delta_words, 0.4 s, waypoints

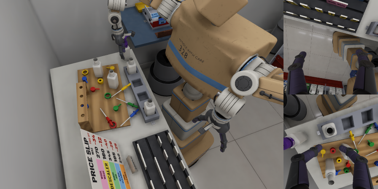R -105 839 862, 12 99 -8, -1 -8 -100, 43, tips 0 -30 146, 0 30 146. L 260 739 319, 0 100 0, -59 0 81, 126, tips 0 75 146, 0 -74 147. Base. Camera 1876, 0 83 56, 100 0 0

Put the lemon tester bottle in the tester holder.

R left 110 tipnear 7 ccw 33 tipleft 21 open 2t500499500i500501500 L tipaway 0
